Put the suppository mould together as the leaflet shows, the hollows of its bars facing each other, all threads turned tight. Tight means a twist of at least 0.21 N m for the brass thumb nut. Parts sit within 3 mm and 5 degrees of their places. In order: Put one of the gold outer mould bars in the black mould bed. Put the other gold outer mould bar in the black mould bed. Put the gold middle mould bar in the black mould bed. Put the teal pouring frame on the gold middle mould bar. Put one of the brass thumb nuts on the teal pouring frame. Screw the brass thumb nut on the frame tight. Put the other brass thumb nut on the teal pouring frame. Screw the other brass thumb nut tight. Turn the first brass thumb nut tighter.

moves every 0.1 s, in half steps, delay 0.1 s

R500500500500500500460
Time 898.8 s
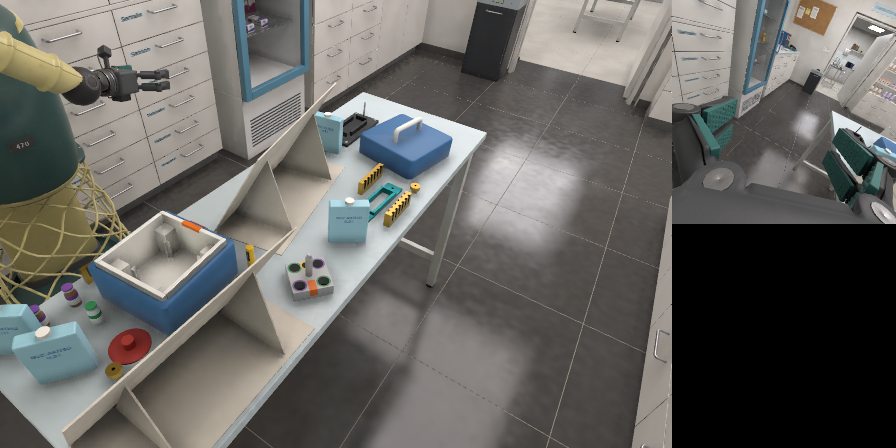C542 R374635545534528590594493467112e293542423

R500500496498500499460
R499502486497500501460
R501506468492502502460
R501512447486504504460
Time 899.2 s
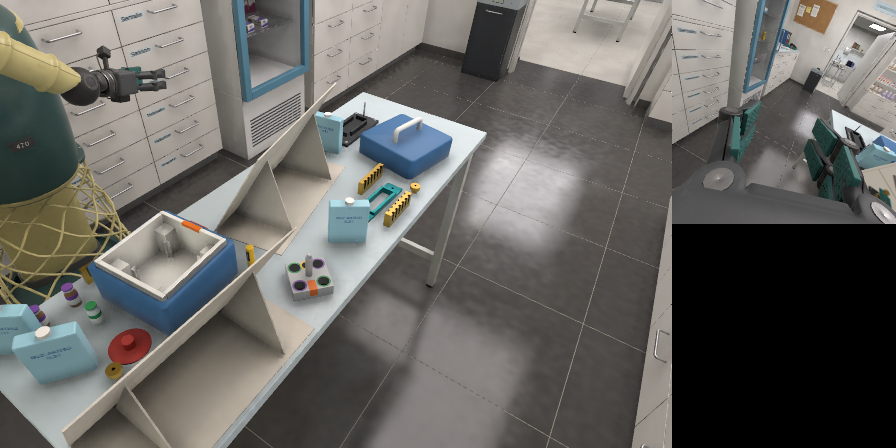C542 R374635543534529589594493467062e292542422

R502514429478506506469e446458521
R502516418473508507500e434438552
R502518410468512507500e432428576
R502520406465514507500
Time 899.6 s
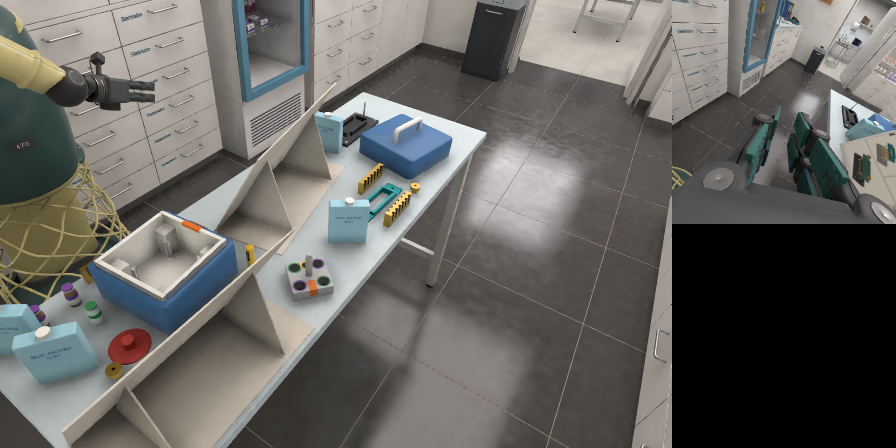C542 R374639526537545581593490463022e282534426

R504520403465514507500
R506522396465514507500
R504522395467514508500
R505522394470514508500
